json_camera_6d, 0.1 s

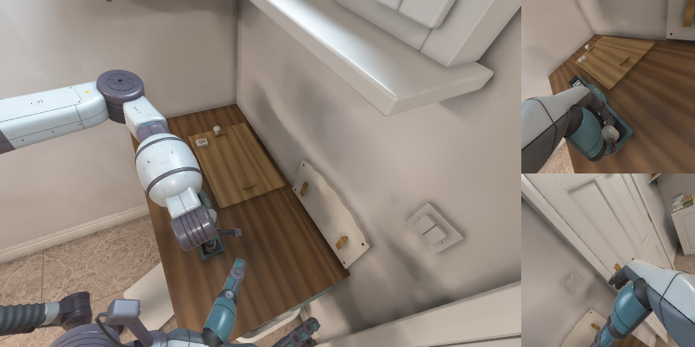R 18 200 398, 50 -31 81, 77 58 -25, 119, tips 21 -14 152, 30 130 154, 6 130 155. L -163 219 803, -5 77 64, 18 64 -75, 24, tips 21 -35 153, 34 -80 155, 8 -79 154. Base. Camera 855, 9 -62 -78
{"right": {"position": [0.018, 0.200, 0.398], "rotation": [0.395, -0.753, -0.526, 0.773, 0.582, -0.252], "gripper": 0.119, "thumb": [0.021, -0.014, 0.152], "index": [0.030, 0.130, 0.154], "middle": [0.006, 0.130, 0.155]}, "left": {"position": [-0.163, 0.219, 0.803], "rotation": [0.982, -0.076, 0.173, 0.182, 0.637, -0.749], "gripper": 0.024, "thumb": [0.021, -0.035, 0.153], "index": [0.034, -0.080, 0.155], "middle": [0.008, -0.079, 0.154]}, "base": [0.000, 0.000, 0.000]}

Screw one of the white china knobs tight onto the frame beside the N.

{"right": {"position": [0.018, 0.199, 0.398], "rotation": [0.395, -0.753, -0.526, 0.773, 0.582, -0.252], "gripper": 0.119, "thumb": [0.021, -0.014, 0.152], "index": [0.030, 0.130, 0.154], "middle": [0.006, 0.130, 0.155]}, "left": {"position": [-0.164, 0.222, 0.806], "rotation": [0.982, -0.076, 0.173, 0.181, 0.638, -0.749], "gripper": 0.009, "thumb": [0.024, -0.059, 0.145], "index": [0.032, -0.066, 0.151], "middle": [0.008, -0.068, 0.149]}, "base": [0.000, 0.000, 0.000]}
